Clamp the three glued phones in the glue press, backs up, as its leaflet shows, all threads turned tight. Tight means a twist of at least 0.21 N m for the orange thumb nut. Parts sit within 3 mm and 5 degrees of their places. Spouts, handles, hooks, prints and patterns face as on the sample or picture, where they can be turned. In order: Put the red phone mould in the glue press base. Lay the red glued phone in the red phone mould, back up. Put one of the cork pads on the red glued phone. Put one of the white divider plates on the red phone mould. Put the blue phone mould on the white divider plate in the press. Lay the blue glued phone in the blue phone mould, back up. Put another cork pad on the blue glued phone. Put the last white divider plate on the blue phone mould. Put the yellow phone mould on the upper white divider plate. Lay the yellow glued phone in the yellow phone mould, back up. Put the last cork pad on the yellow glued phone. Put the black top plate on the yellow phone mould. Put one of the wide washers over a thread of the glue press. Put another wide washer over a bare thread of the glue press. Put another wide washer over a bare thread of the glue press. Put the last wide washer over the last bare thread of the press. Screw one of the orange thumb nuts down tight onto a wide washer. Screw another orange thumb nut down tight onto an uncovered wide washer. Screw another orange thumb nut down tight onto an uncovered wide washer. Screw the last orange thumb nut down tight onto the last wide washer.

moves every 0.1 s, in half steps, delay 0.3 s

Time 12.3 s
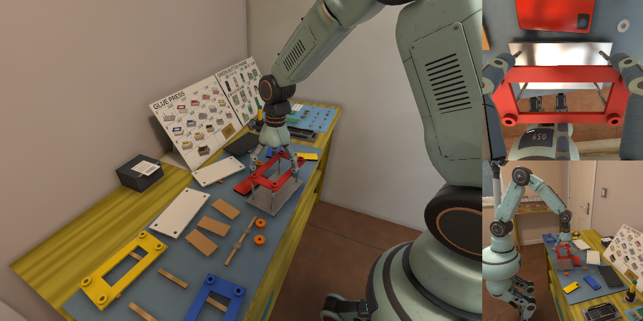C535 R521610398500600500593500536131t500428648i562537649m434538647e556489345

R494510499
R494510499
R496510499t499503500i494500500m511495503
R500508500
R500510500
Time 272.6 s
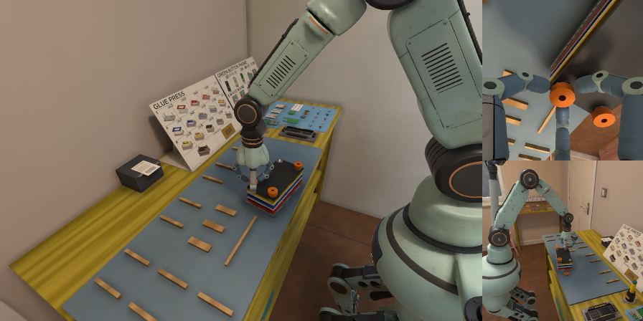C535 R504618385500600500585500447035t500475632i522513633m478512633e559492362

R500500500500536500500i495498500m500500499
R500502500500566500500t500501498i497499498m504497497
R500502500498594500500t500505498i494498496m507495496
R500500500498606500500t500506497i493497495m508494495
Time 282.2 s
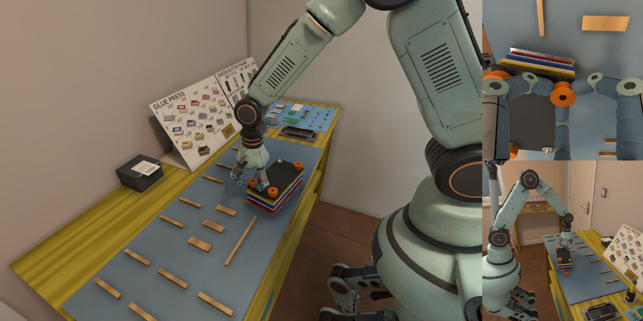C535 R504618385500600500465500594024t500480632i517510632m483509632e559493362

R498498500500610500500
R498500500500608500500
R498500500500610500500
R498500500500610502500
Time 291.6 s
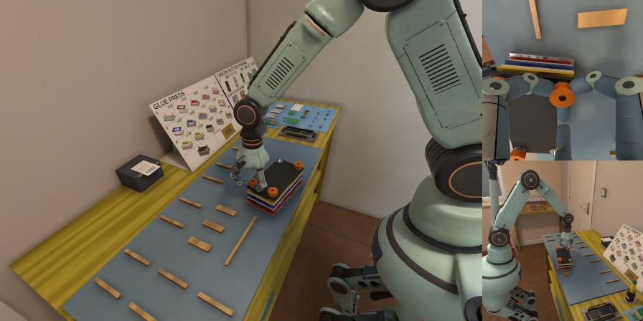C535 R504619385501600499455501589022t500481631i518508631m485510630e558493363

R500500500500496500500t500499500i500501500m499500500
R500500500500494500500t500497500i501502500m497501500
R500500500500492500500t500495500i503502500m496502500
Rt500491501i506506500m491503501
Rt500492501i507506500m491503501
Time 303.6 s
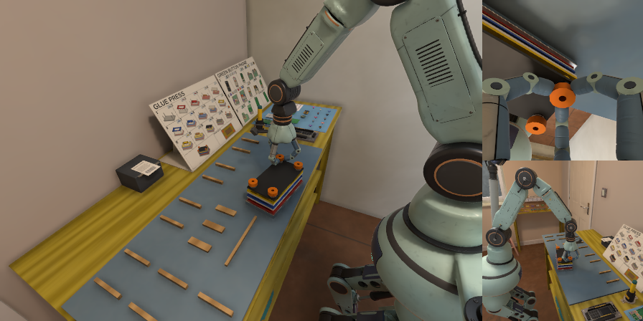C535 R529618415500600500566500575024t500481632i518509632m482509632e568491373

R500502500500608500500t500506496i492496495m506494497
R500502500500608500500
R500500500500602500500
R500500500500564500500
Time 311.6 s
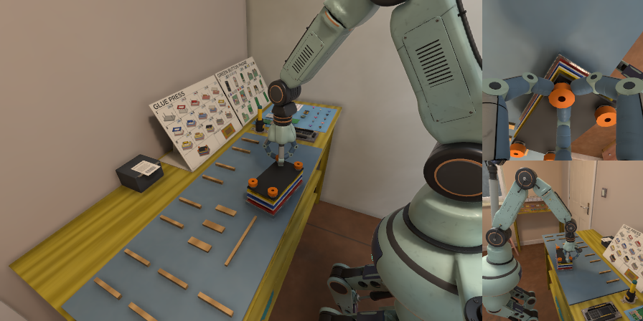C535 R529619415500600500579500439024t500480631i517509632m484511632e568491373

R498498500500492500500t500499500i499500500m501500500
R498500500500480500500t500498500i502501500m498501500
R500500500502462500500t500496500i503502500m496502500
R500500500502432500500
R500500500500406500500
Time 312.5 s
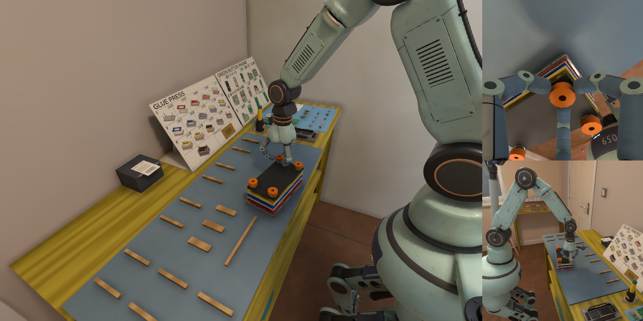C535 R529619415500600500599500485032t500475632i520511632m480513632e568491373

R500500500502392500500
R500500500500390500500
R500500500500390500500
R500500500500392500500
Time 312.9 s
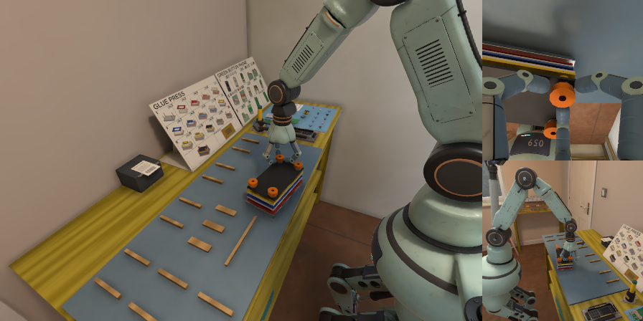C535 R529619416500600500579499562035t500474633i522512632m478513632e568491373

R500498500500392500500
R500498500500392500500
R500500500500392498500
R500500500502390499500
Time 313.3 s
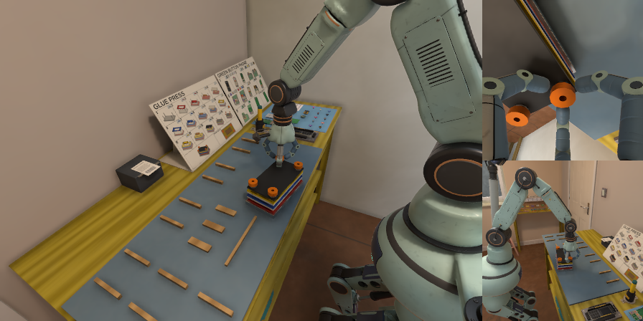C535 R529619415500600500508500600035t500474633i522512632m478513632e568491373

R498500500502390500500
R500500500500390500500
R500500500500392500500
R500500502500392500500
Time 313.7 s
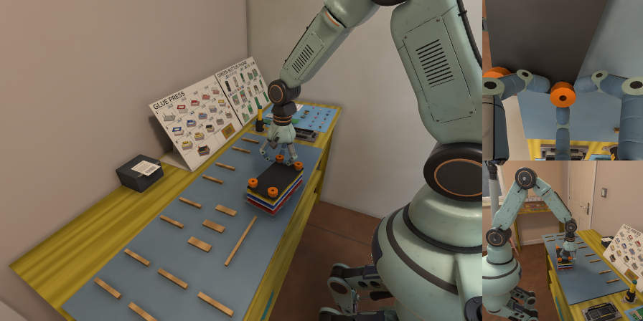C535 R529618415500600500425500567035t500474633i522512632m478513632e568491373

R500500500500392498500
R500500500502392499500
R500500500502392500500
R500500500500392500500
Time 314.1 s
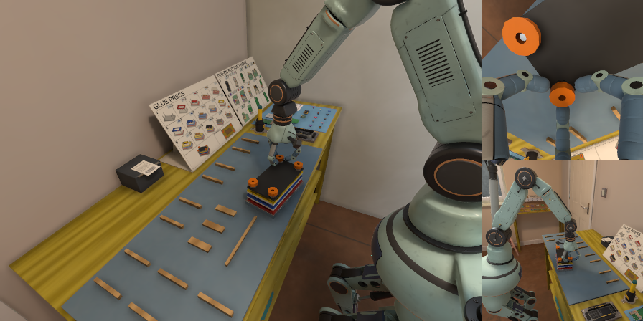C535 R529618416500600500400500502035t500474633i522512632m478513632e568491373

R500500500500390500500
R500500500500392500500
R500500500502390499500
R500500500502390500500
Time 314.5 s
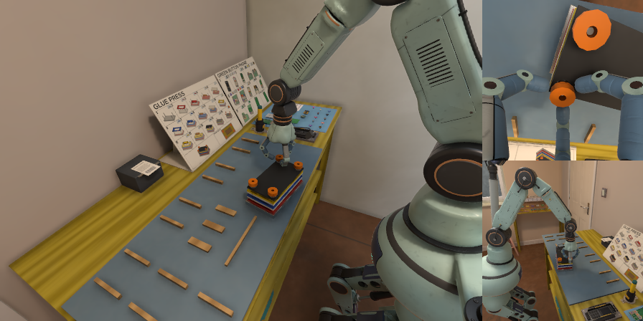C535 R529618415500600500438500421035t500474633i522512632m478513632e568491373

R500498500500390500500
R500498500500398500500
R500500500502438500500
R500500500502478500500
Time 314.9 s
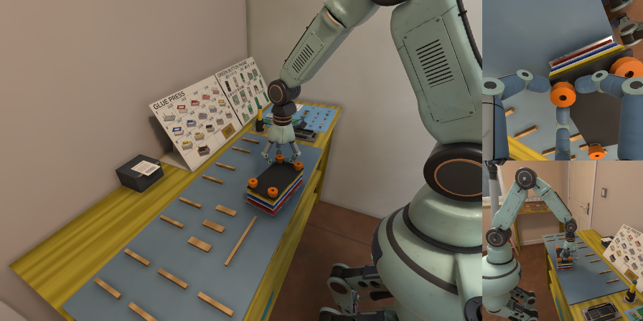C535 R529618415500600500505500400035t500474633i522512632m478513632e568491373

R500500500
hold
Rt500506500i496498500m504497500
R500500500500504500500
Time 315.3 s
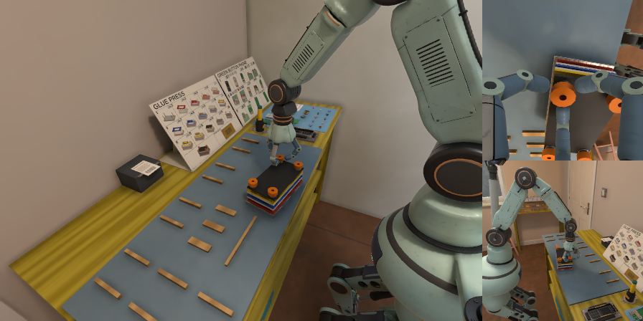C535 R529618416500600500552500415035t500474633i522512632m478513632e568491373

R500500500500508500500i496498500
R500500500500520500500t500499500i496498500m504498500
R500500500498536500500i500501500m504498500
R500500500498566500500t500500499i498500499m501499499
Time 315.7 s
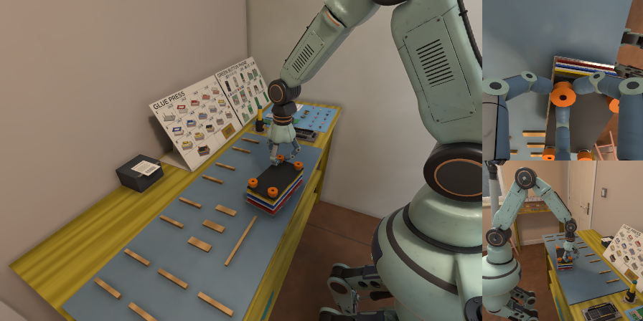C535 R529618416500600500550500414027t500479633i519511632m481511632e568491373

R500500500500594500500t500504498i495498497m504497497
R500500500500606500500t500506497i491496495m507495495
R498500500500608500500t500506496i490495494m508494494
R498500501500608500500t500505497i491496495
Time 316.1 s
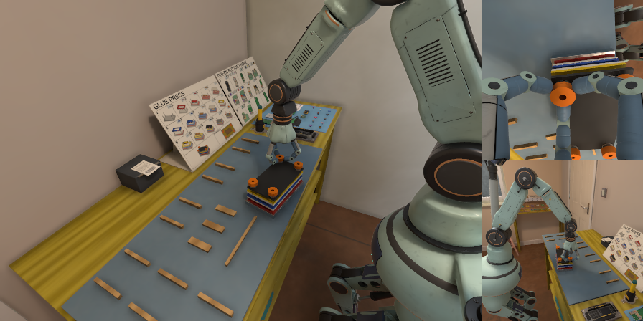C535 R529618415500600500505500400026t500479632i519510632m483511633e568491373

R500500502500610502500m507495495
R500500502500608502500
R500500502498610500500
R498500500498610500500
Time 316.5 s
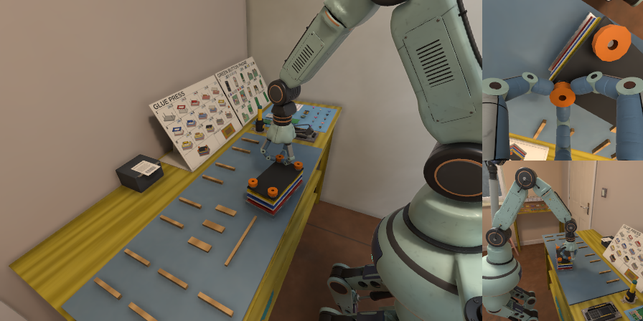C535 R529618415500600500438500421024t500480632i518509632m484510632e568491373

R498500500500610502500
R500500502500608502500
R500500502498608500500
R500500500498608500500
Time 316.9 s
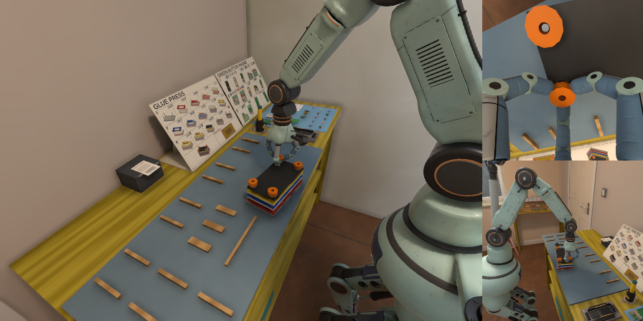C535 R529618415500600500400500492024t500480632i518508632m484510632e568491373

R500500500500610500500
R500500500500610500500
R500500500500610502500
R500500500500608502500
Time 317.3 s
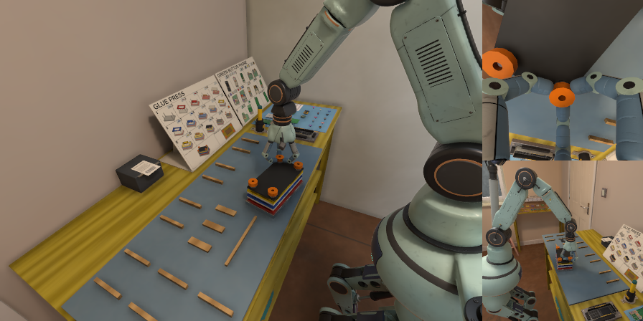C535 R529619416500600500426500567024t500480632i518508632m484510632e568491373

R500500500500608500500
R500500500498608500500i491498495
R500500500498608501500
R500500500500608502500
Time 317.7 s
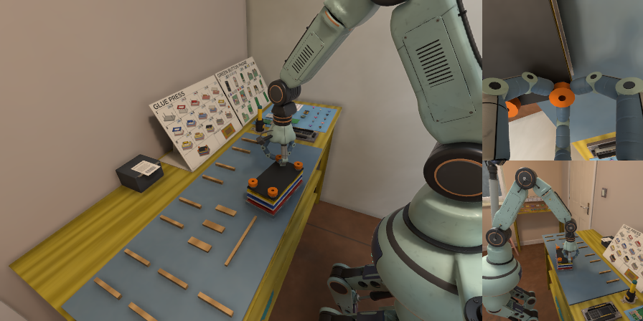C535 R529619416500600500499500600024t500480632i517508632m484510632e568491373

R500498500500608500500
R498500500500608500500
R498500500500608500500
R500498500500610500500
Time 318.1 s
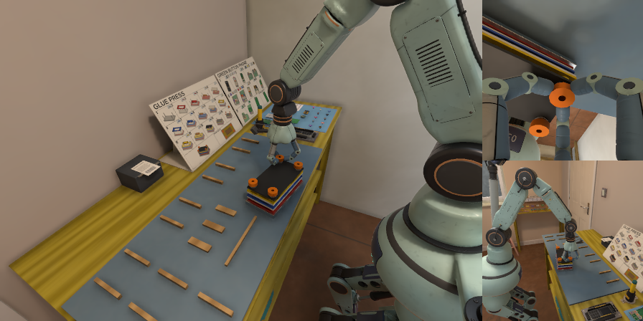C535 R529619416500600500573500569024t500480632i517509632m483510632e568491373

R500500500500608500500
R498500500500608500500
R498500500500602500500
R498500500500562500500
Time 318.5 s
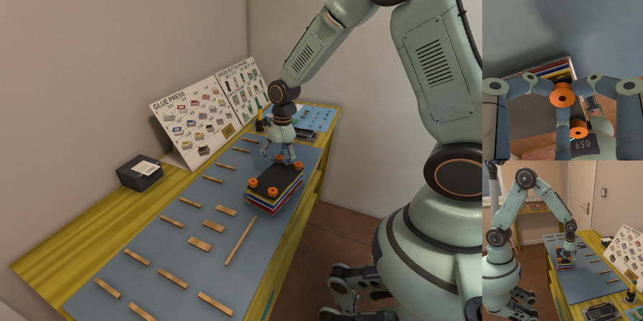C535 R529619416500600500600500494024t500480631i517509632m483510632e568491373

R498500500500522500500
hold
hold
R498498500500496500500t500503499i493498497m506496497
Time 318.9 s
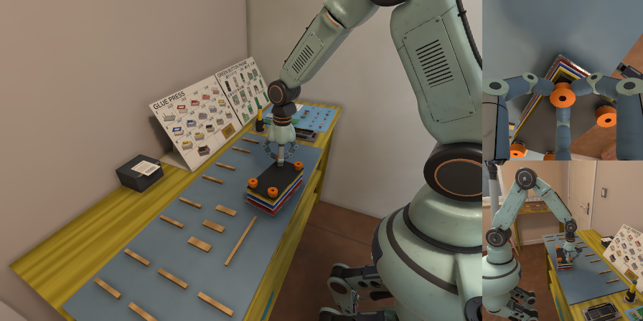C535 R529619416500600500580500440024t500480631i517510632m483511632e568491373

R498498500500492500500t500501499i498499499m502499499
R498500500500480500500t500499500i501500500m499500500
R498500500500462500500t500497500i503501500m497502500
R500500500500432500500t500496500i503501500m497502500
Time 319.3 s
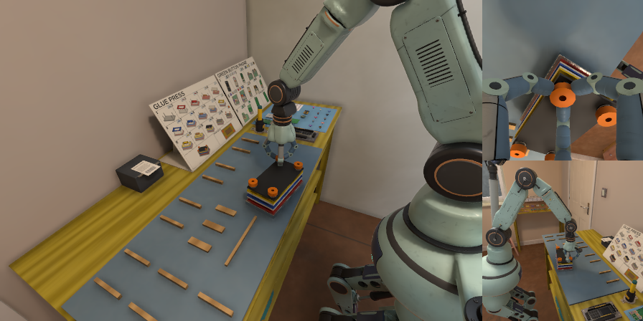C535 R529619416500600500580500440024t500480632i517510632m483511632e568491373

R500500500500406500500
R500500500500394500500
R500500500500392500500i501501500m499500500
R500500500502390500500i501501500m499500500
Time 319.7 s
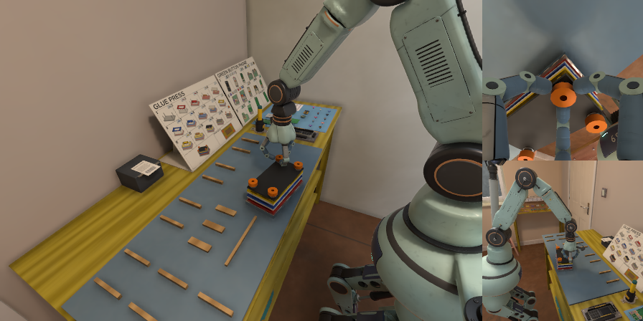C535 R529619416500600500597500476031t500476632i520511632m480512632e568491373

R500500500502390500500t500499501m499500500
R500500500500390498500
R500500500500392498500m499500500
R500500500500392500500
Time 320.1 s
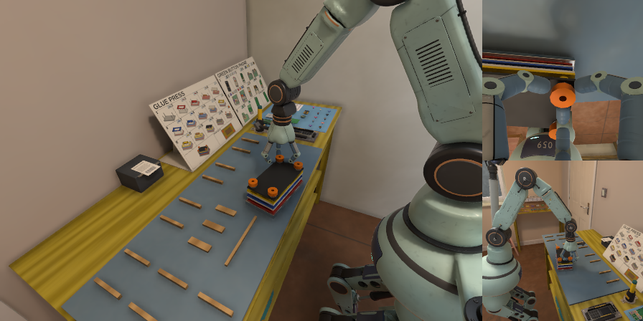C535 R529619416500600500584500554033t500475632i521512632m479513632e568491373

R500500500500392500500
R500500500500392500500
R500500500500392500500
R500500500500392500500
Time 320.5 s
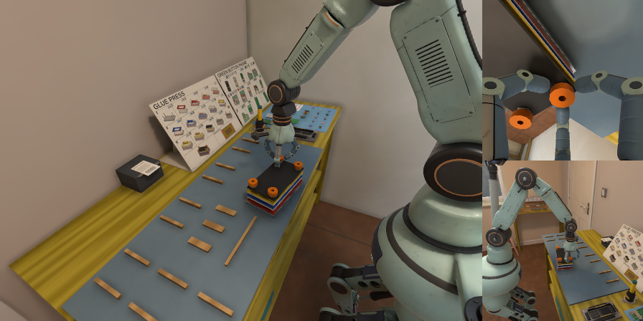C535 R529619416500600500518500598035t500474633i522512632m478513632e568491373

R500500500502392500500
R500500500502390500500
R500500500500390498500
R500500500500392498500
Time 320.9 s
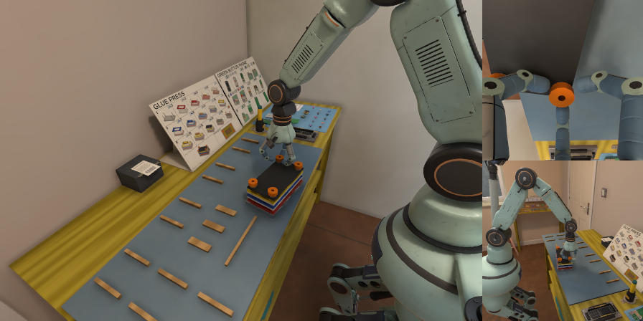C535 R529619416500600500440500580035t500474633i522512632m478513632e568491373

R500500500500390500500
R500500500500390500500
R500500500502392500500
R500500500502390500500
